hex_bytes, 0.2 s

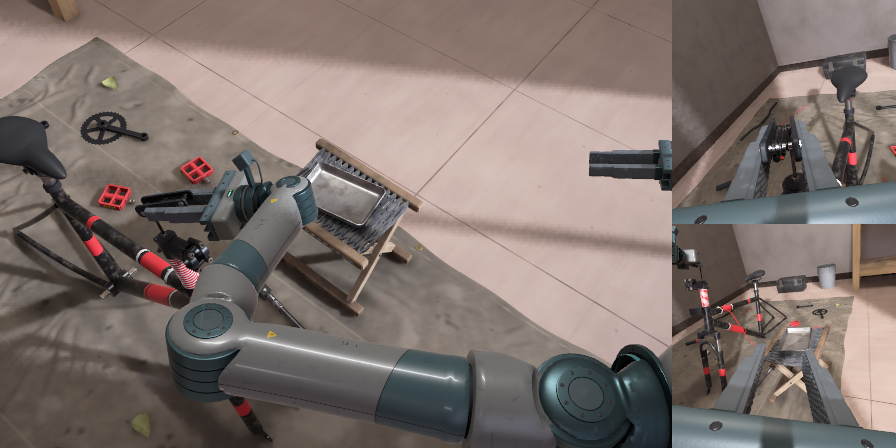R 534 1010 878, -94 26 24, 31 33 89, 45. L -307 925 699, -94 28 17, 22 16 96, 28. Camera 1596, 1 81 58, 100 -1 0

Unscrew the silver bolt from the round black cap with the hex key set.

800800802801800800A667FE82B7F59C47FC7FBFFF
